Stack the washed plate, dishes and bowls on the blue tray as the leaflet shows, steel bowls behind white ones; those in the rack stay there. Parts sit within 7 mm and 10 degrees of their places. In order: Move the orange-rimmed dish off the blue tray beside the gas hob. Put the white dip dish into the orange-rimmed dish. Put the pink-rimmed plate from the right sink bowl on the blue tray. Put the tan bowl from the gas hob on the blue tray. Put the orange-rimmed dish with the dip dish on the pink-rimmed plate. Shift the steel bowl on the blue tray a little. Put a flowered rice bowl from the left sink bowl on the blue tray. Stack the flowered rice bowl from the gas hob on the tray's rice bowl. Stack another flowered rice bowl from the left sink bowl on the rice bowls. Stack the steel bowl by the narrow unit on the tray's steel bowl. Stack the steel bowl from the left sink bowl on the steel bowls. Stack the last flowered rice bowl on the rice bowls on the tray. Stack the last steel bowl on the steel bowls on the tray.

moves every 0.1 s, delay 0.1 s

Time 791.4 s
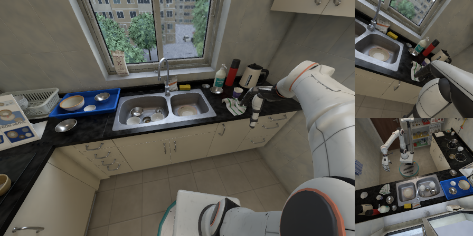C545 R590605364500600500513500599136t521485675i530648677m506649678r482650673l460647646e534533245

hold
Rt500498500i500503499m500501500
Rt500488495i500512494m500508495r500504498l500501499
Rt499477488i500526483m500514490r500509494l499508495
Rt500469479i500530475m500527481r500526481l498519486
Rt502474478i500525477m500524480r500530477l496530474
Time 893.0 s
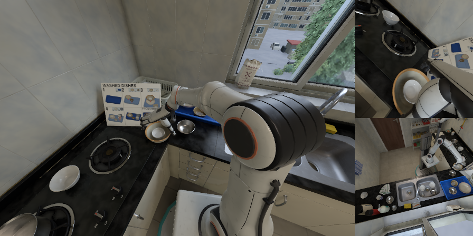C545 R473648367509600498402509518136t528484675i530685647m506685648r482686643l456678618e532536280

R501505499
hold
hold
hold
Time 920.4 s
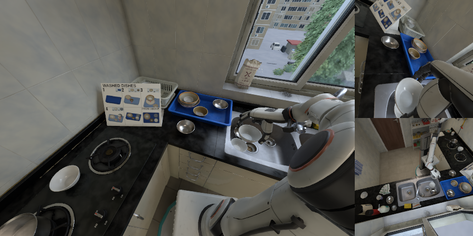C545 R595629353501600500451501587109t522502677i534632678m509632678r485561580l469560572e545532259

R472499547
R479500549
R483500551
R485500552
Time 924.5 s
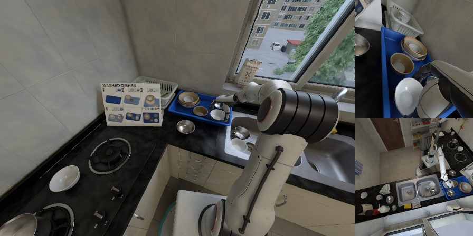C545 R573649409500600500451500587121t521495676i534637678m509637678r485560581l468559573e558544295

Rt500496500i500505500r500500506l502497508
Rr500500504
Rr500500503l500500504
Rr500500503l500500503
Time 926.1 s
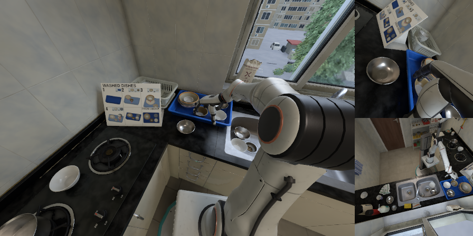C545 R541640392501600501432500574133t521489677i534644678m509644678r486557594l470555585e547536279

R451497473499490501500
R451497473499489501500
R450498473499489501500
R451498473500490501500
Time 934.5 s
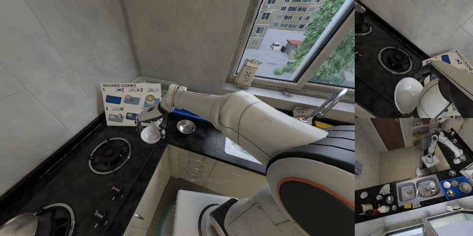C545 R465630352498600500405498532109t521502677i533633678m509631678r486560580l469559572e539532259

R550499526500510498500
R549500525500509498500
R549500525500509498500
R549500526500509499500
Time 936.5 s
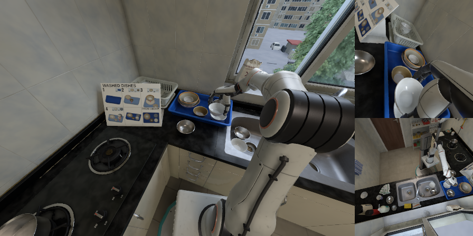C545 R569630407498600499448500585109t521502677i534632679m509631678r485561579l469559572e554540288

R513499507501503498500
hold
hold
hold
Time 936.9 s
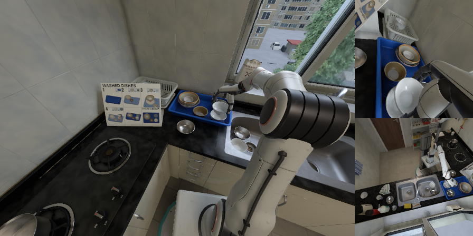C545 R574631409500600500451500587109t521502677i534632679m509631678r485561579l469559572e556542292

R500498499
hold
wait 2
R498510498
R497522497
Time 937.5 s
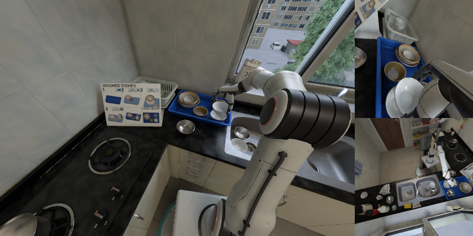C545 R574630409500600500451500587109t521502677i534632679m509631678r485561579l469559572e556542291

R498529497
R500526498
R500519498
R500512499
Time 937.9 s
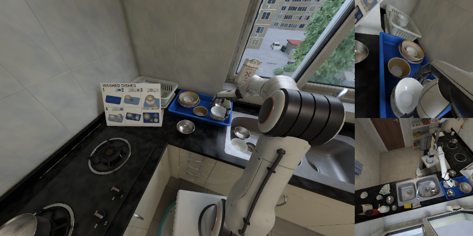C545 R573642409500600500450500587109t521501677i534632679m509631678r485561579l469559572e557543294

R500505499
hold
hold
Rt500511500i500495500m500495500
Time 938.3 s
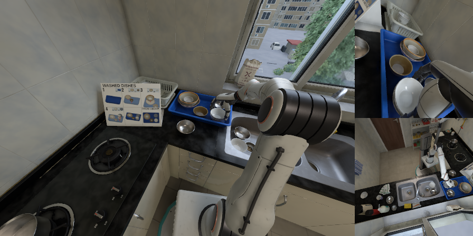C545 R573645409500600500451500587109t521501677i534632679m509631678r485561579l469559572e557543295

Rt500504500i500498500m500498500
Rt500499500i500501500m500501500
Rt500499500i500502500m500501500
Rt500498500i500502500m500502500
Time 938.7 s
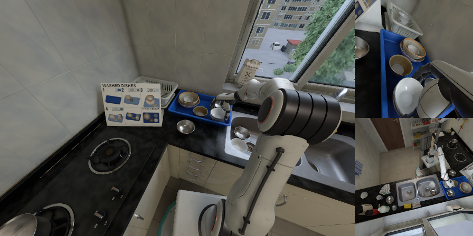C545 R573645409500600500451500587111t521500677i534633678m509632678r485561579l469559572e557543295

Rt500498500i500502500m500503500
Rt500494501i500506501m500508500r500499502l500499502
Rt500492500i500509500m500510500
Rt500493500i500506500r500497509l501497507
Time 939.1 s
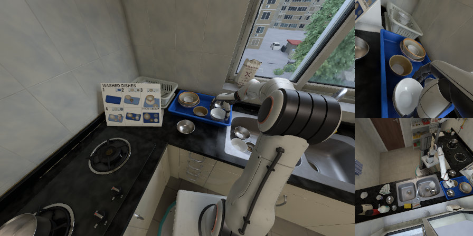C545 R573645409500600500451500587119t521496677i534637679m509636678r485560580l469559572e557543295

Rr500498506l501499504
Rl501498508
Rr500500503l501499506
hold
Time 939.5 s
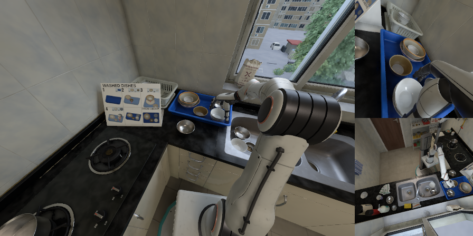C545 R573645409500600500451500587133t521489677i534643679m509643678r486558587l469557579e557543295

R500498499r500500503
R500496499r500500503l501500501
R500487499r500500503l501500501
R501478498r500500503
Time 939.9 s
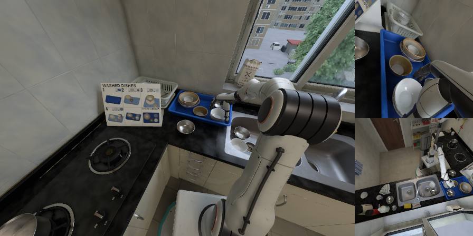C545 R573644409500600500451500587133t521489677i534643679m509643678r486557591l469556584e557543294

R509473490500502500500
R518473479500504500500
R528482469500505500500
R533493463500506501500
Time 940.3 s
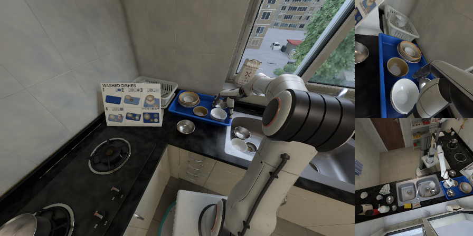C545 R577634404500600500453500588133t521489677i534643679m509643678r486557593l470556585e556540288

R536499459499507501500
R536501459499507500500
R535505460499507500500
R535512461498507500500
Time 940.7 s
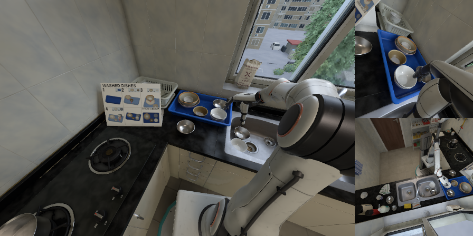C545 R592633388499600501462499593133t521489677i534643679m509643678r486557593l470556585e556537278

R532523464498507499500
R527534469499505499500
R520543476499504500500
R515549483499503500500
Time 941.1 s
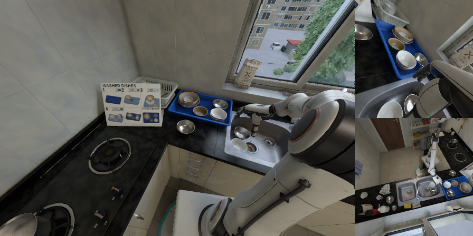C545 R606642373499600501471499596133t521489677i534643679m509643678r486557593l470556585e558536274

R508550490499502499500
R504551493
R501541496
R500528498
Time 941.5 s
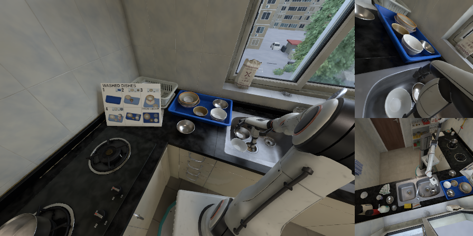C545 R610663368499600500475500597133t521489677i534643679m509643678r486557593l470556585e565539279

R499514499
hold
hold
hold
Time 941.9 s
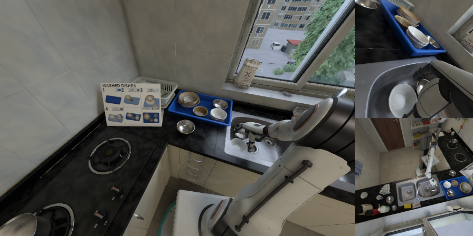C545 R610671368499600500475500597133t521489677i534643679m509643678r486557593l470556585e568541282

hold
hold
hold
R499500500
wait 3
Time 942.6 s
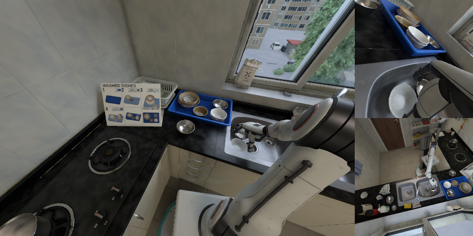C545 R610671368500600500475500597133t521489677i534643679m509643678r486557593l470556585e568541282

R500509499
R500520499
R500527499
R500528499500500499500
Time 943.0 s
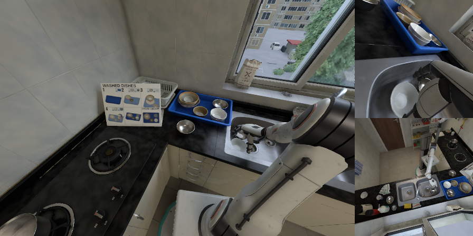C545 R610677368499600500475500597133t521489677i534643679m509643678r486557593l470556585e570543284

R500523499
R499515499
R499506499
hold
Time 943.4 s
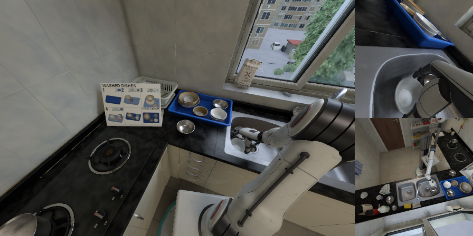C545 R610686368500600500475500597133t521489677i534643679m509643678r486557593l470556585e574546289

R500499500
hold
Rt500502500i500499499m500498500
Rt500504500i500497499m500496500
Rt500504500m500496500
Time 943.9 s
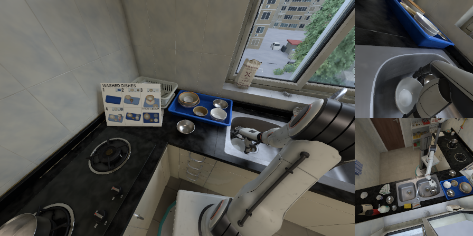C545 R611686368500600500475500597130t521491677i534642678m509643678r486557593l470556585e575546289

Rt500504500i500495500m500495500
Rt500504500i500494500m500495500
Rt500504500i500494500m500495500
Rt500504500i500495500m500495500
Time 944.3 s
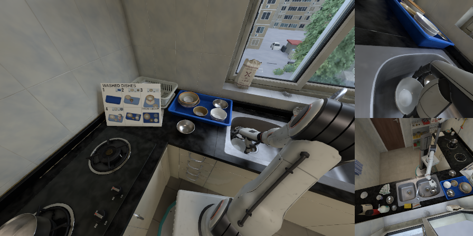C545 R611686368500600500475500597118t521496677i534635678m509636678r486557593l470556585e575546289

Rt500503500i500494500m500495500
Rt500503500i500499500m500495500
Rt500499500i500501500m500495500
Rt500502500i500497500m500499500
Rt500508501i499494501m500497500r500500498l500500498
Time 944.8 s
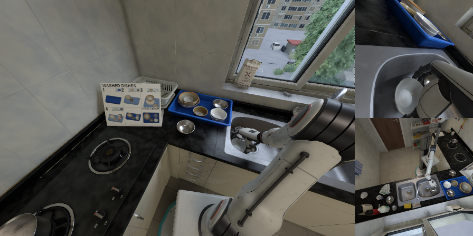C545 R611686368500600500475500597113t521498677i534633678m509631678r486557593l470556585e575546289

Rt500515502i499491501m500495500r500500496l501500496
Rt500517502i499492501m500493500r500500496
R500497499t500516501i500492500r500500496l501501496
R500488499r500501496l501501496
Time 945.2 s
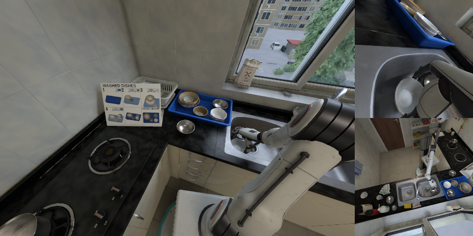C545 R611686368500600500475500597109t521500677i534630678m509630678r486557589l470556581e575546289

R500477500r500501496
R499463500t501515501i499492501r500501496l500501497
R499453500r500501496l500501497
R500448500
